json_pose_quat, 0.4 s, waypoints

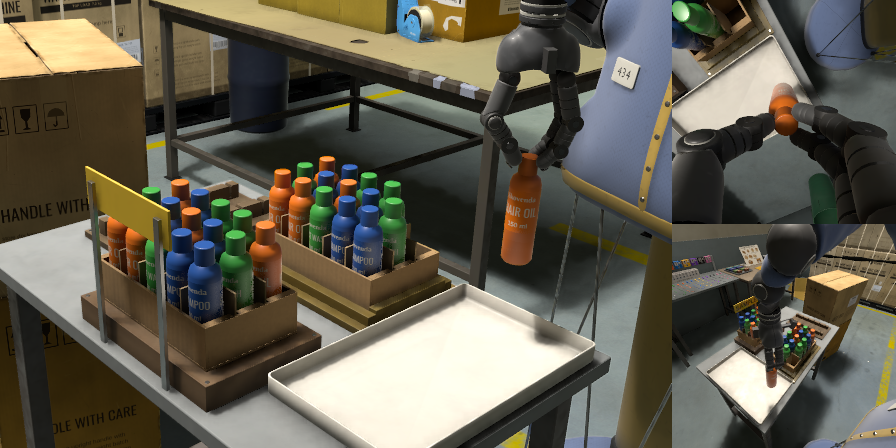R 492 124 294, -1 2 -100, -95 32 1, 15, tips 0 -20 176, 15 17 178, -15 17 178. Base. Camera 1288 1063 706, -43 -81 -40, -89 46 3
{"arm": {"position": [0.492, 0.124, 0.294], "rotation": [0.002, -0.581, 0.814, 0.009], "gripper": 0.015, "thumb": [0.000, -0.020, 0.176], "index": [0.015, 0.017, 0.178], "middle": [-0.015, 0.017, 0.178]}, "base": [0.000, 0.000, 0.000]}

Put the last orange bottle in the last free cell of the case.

{"arm": {"position": [0.546, -0.026, 0.300], "rotation": [-0.002, -0.475, 0.880, 0.011], "gripper": 0.001, "thumb": [0.000, -0.011, 0.173], "index": [0.015, 0.011, 0.176], "middle": [-0.015, 0.011, 0.176]}}
